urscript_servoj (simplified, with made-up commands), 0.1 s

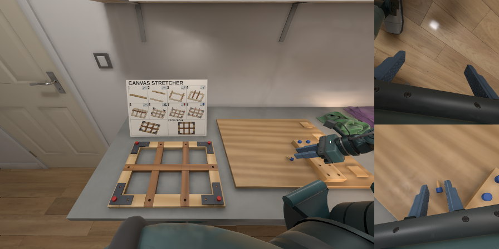R joints 108 123 -116 93 -65 61 -67, 275 -589 904, 54 30 -79, 48 -88 0, 30. L joints -15 31 -53 41 -146 8 -154, 21 369 402, 1 -1 -100, -1 100 -1, 110. Torso joints 402. Base. Head -20 39. Camera 110 -29 1341, 73 -27 -63, -34 -94 0
right: servoj([1.8766, 2.1381, -2.0159, 1.6204, -1.1309, 1.0713, -1.1765])
right: rq_move(186)
left: servoj([-0.2670, 0.5370, -0.9335, 0.7156, -2.5424, 0.1412, -2.6935])
left: rq_move(0)
set_torso([0.402])
set_base([0.000, 0.000, 0.0000])
set_head([-0.3495, 0.6847])

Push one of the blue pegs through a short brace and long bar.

right: servoj([1.9654, 2.1755, -2.1030, 1.5682, -1.0315, 1.0512, -1.3089])
left: servoj([-0.2658, 0.5371, -0.9365, 0.7138, -2.5393, 0.1397, -2.6938])
set_base([0.000, 0.000, 0.0001])
set_head([-0.3470, 0.6856])
